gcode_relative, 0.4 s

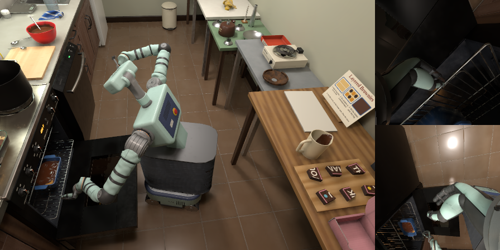R 545 -343 800, 61 72 -34, -22 -26 -94, 26, tips 13 20 104, 18 59 105, 4 59 106. L 655 399 436, 95 29 -13, 13 3 99, 0, tips 12 -35 104, 19 -40 105, 4 -40 104. Base. Camera -157 895 1858, 7 -66 -75, -99 -15 4

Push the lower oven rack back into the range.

T1 G91 G1 X0.0 Y0.0 Z0.0 A0.0 B0.0 C0.0 S26.8
T2 G91 G1 X57.9 Y17.4 Z0.0
T2 M100 (thumb) 0.1 -5.5 -2.3
T2 M100 (index) -1.3 2.5 -1.3
T2 M100 (middle) -0.2 1.1 0.1
